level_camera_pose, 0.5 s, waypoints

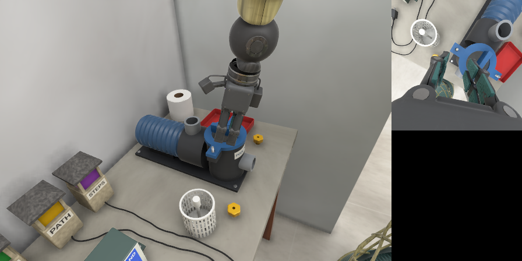R 38 363 449, -22 97 9, 23 -3 97, 42. Base. Camera 596, -7 62 78, 99 11 0
R510591362478597509523497597042 B500500500

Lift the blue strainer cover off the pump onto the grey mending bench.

R509592381471594516548500588038
